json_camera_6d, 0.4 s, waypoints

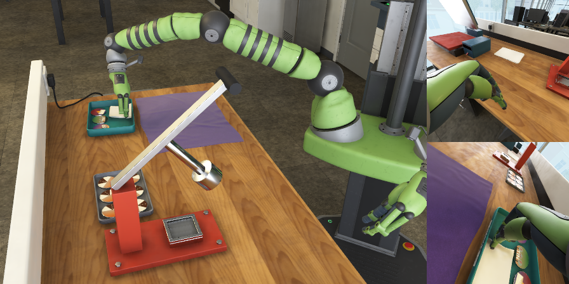R -314 -99 1564, -1 83 56, 17 55 -82, 0, tips 16 31 147, 16 42 142, 6 35 78. L 324 168 906, -53 58 62, 39 -48 79, 6, tips 17 -26 146, 15 -61 144, 6 -34 83. Camera 1634, 0 -85 -52
{"right": {"position": [-0.314, -0.099, 1.564], "rotation": [0.986, -0.080, 0.145, 0.165, 0.550, -0.819], "gripper": 0.000, "thumb": [0.016, 0.031, 0.147], "index": [0.016, 0.042, 0.142], "middle": [0.006, 0.035, 0.078]}, "left": {"position": [0.324, 0.168, 0.906], "rotation": [-0.754, -0.656, -0.028, 0.388, -0.480, 0.787], "gripper": 0.006, "thumb": [0.017, -0.026, 0.146], "index": [0.015, -0.061, 0.144], "middle": [0.006, -0.034, 0.083]}}

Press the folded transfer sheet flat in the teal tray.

{"right": {"position": [-0.312, -0.098, 1.562], "rotation": [0.987, -0.083, 0.138, 0.161, 0.547, -0.822], "gripper": 0.000, "thumb": [0.015, 0.032, 0.147], "index": [0.016, 0.049, 0.141], "middle": [0.006, 0.034, 0.079]}, "left": {"position": [0.324, 0.168, 0.906], "rotation": [-0.752, -0.659, -0.025, 0.395, -0.481, 0.783], "gripper": 0.006, "thumb": [0.015, -0.020, 0.145], "index": [0.015, -0.061, 0.144], "middle": [0.006, -0.034, 0.082]}}
